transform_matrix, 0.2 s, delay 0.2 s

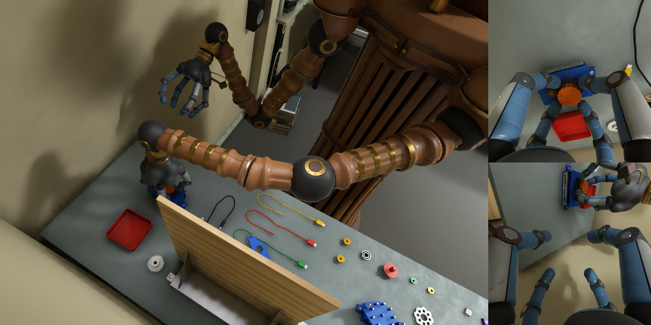R 553 -446 210, 76 23 -61, 64 -45 62, 90, tips 0 -55 179, 55 0 179, 0 55 179, -55 0 179. L 730 -252 86, 0 0 -100, -78 62 0, 49, tips 0 34 179, 34 0 179, 0 -35 178, -35 0 179. Base. Camera 883 231 965, -41 -39 -83, -77 63 9
right matrix: 0.136 0.641 0.755 0.553 0.862 -0.452 0.228 -0.446 0.488 0.620 -0.614 0.210; gripper: 0.090; thumb: 0.000 -0.055 0.179; index: 0.055 0.000 0.179; middle: 0.000 0.055 0.179; ring: -0.055 0.000 0.179
left matrix: -0.622 -0.783 0.002 0.730 -0.783 0.622 0.005 -0.252 -0.005 0.001 -1.000 0.086; gripper: 0.049; thumb: 0.000 0.034 0.179; index: 0.034 0.000 0.179; middle: 0.000 -0.035 0.178; ring: -0.035 0.000 0.179
base: 0.000 0.000 0.000

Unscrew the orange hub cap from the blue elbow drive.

right matrix: 0.137 0.642 0.755 0.552 0.862 -0.453 0.228 -0.446 0.488 0.619 -0.615 0.210; gripper: 0.091
left matrix: -0.990 -0.140 0.002 0.730 -0.140 0.990 0.005 -0.252 -0.003 0.005 -1.000 0.085; thumb: 0.000 0.034 0.178
